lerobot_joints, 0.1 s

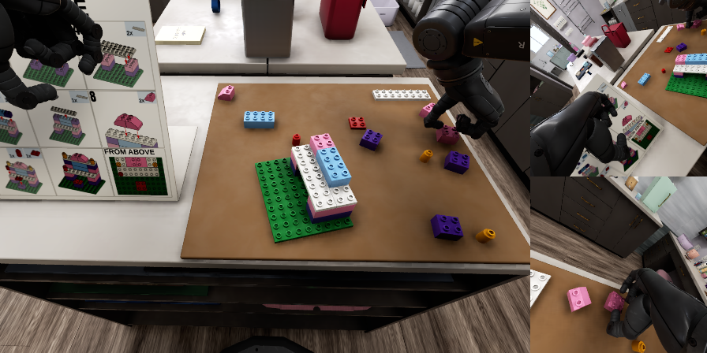R joints 130 33 -132 80 -85 100 -40, 561 -350 26, 0 0 -100, -25 -97 0, 20, tips 17 22 106, 17 71 108, 6 43 74, -10 40 66, -22 39 59. L joints 131 64 -75 121 100 -90 42, 409 222 221, 0 0 -100, -94 34 0, 21, tips 16 -22 107, 17 -72 108, 7 -44 74, -10 -41 66, -21 -39 59. Torso joints 165. Base. Head 2 42. Camera 170 3 386, 60 2 -80, 3 -100 -1
{"right_j1.pos": 129.7, "right_j2.pos": 33.1, "right_j3.pos": -132.2, "right_j4.pos": 80.1, "right_j5.pos": -85.0, "right_j6.pos": 99.5, "right_j7.pos": -40.5, "right_grip.pos": 21, "right_thumb_x.pos": 17.1, "right_thumb_y.pos": 22.2, "right_thumb_z.pos": 106.3, "right_index_x.pos": 16.9, "right_index_y.pos": 71.3, "right_index_z.pos": 107.8, "right_middle_x.pos": 6.4, "right_middle_y.pos": 43.5, "right_middle_z.pos": 74.3, "right_ring_x.pos": -9.7, "right_ring_y.pos": 40.2, "right_ring_z.pos": 65.6, "right_little_x.pos": -21.6, "right_little_y.pos": 39.0, "right_little_z.pos": 59.3, "left_j1.pos": 131.4, "left_j2.pos": 64.3, "left_j3.pos": -75.0, "left_j4.pos": 121.4, "left_j5.pos": 99.8, "left_j6.pos": -90.1, "left_j7.pos": 41.7, "left_grip.pos": 22, "left_thumb_x.pos": 16.4, "left_thumb_y.pos": -21.7, "left_thumb_z.pos": 106.9, "left_index_x.pos": 16.8, "left_index_y.pos": -72.2, "left_index_z.pos": 108.0, "left_middle_x.pos": 6.5, "left_middle_y.pos": -43.7, "left_middle_z.pos": 74.3, "left_ring_x.pos": -9.8, "left_ring_y.pos": -40.7, "left_ring_z.pos": 65.8, "left_little_x.pos": -21.0, "left_little_y.pos": -38.9, "left_little_z.pos": 59.4, "t1.pos": 165.5, "forward.pos": 0.0, "left.pos": 0.0, "turn_left.pos": 0.0, "pan.pos": 1.9, "tilt.pos": 42.0}

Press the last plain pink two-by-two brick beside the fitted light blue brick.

{"right_j1.pos": 129.2, "right_j2.pos": 33.2, "right_j3.pos": -132.0, "right_j4.pos": 80.3, "right_j5.pos": -85.4, "right_j6.pos": 99.2, "right_j7.pos": -40.0, "right_grip.pos": 20, "right_thumb_x.pos": 17.3, "right_thumb_y.pos": 22.8, "right_thumb_z.pos": 106.2, "right_index_x.pos": 16.9, "right_index_y.pos": 69.8, "right_index_z.pos": 107.3, "right_middle_x.pos": 5.4, "right_middle_y.pos": 43.5, "right_middle_z.pos": 74.2, "right_ring_x.pos": -9.7, "right_ring_y.pos": 39.5, "right_ring_z.pos": 65.7, "right_little_x.pos": -21.2, "right_little_y.pos": 38.9, "right_little_z.pos": 58.8, "left_j1.pos": 131.4, "left_j2.pos": 64.3, "left_j3.pos": -75.0, "left_j4.pos": 121.4, "left_j5.pos": 99.8, "left_j6.pos": -90.1, "left_j7.pos": 41.7, "left_grip.pos": 22, "left_thumb_x.pos": 16.9, "left_thumb_y.pos": -22.0, "left_thumb_z.pos": 107.3, "left_index_x.pos": 16.8, "left_index_y.pos": -72.2, "left_index_z.pos": 108.0, "left_middle_x.pos": 6.5, "left_middle_y.pos": -43.7, "left_middle_z.pos": 74.4, "left_ring_x.pos": -9.9, "left_ring_y.pos": -40.6, "left_ring_z.pos": 65.9, "left_little_x.pos": -20.7, "left_little_y.pos": -38.9, "left_little_z.pos": 59.5, "t1.pos": 165.7, "forward.pos": 0.0, "left.pos": 0.0, "turn_left.pos": 0.0, "pan.pos": 2.0, "tilt.pos": 42.0}
